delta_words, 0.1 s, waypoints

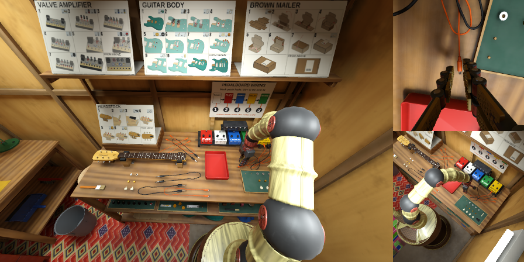R 323 836 519, 0 100 0, 20 0 -98, 17. Base. Camera 901, 0 71 71, 100 0 0

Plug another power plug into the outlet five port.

R right 5 down 21 away 1 ccw 3 B501500500
